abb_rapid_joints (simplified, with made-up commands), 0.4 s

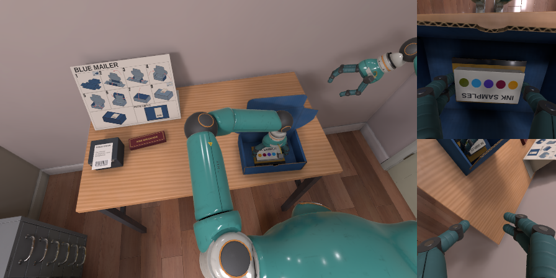R joints 87 70 -47 70 112 -80 -32, 628 -271 223, 22 56 -80, 55 61 57, 59, tips 0 -39 145, 12 38 146, -12 37 146. L joints 111 35 -96 94 95 -68 -9, 462 -2 27, 0 -1 -100, 0 100 -1, 109, tips 0 67 145, 12 -59 146, -12 -59 147. Torso joints 434. Base. Camera 40 252 880, 52 0 -85, -8 -100 -5
T_ROB_R: MoveAbsJ [86.8,69.5,-46.5,69.5,111.9,-79.8,-32.0], v10, fine, tool0;
T_ROB_R: g_MoveTo 59.0;
T_ROB_R: Set_thumb [0.0,-38.6,144.9];
T_ROB_R: Set_index [11.5,37.9,146.2];
T_ROB_R: Set_middle [-11.5,37.1,146.4];
T_ROB_L: MoveAbsJ [111.4,35.1,-96.3,93.9,94.8,-67.8,-9.4], v10, fine, tool0;
T_ROB_L: g_MoveTo 108.6;
T_ROB_L: Set_thumb [0.0,66.6,145.0];
T_ROB_L: Set_index [11.5,-59.0,146.4];
T_ROB_L: Set_middle [-11.5,-59.1,146.6];
Set_torso [434.2];
Set_base [0.0,0.0,0.0];

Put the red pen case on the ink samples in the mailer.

T_ROB_R: MoveAbsJ [86.7,69.5,-46.6,69.4,111.8,-79.8,-32.0], v10, fine, tool0;
T_ROB_R: g_MoveTo 59.5;
T_ROB_R: Set_thumb [0.0,-38.8,145.0];
T_ROB_R: Set_index [11.5,37.5,146.0];
T_ROB_R: Set_middle [-11.5,37.5,146.2];
T_ROB_L: MoveAbsJ [115.6,37.8,-92.8,95.6,99.2,-72.5,-10.2], v150, fine, tool0;
T_ROB_L: g_MoveTo 121.2;
T_ROB_L: Set_thumb [0.0,70.0,145.1];
T_ROB_L: Set_index [11.5,-68.4,146.4];
T_ROB_L: Set_middle [-11.5,-68.1,146.7];
Set_base [0.0,0.1,0.0];
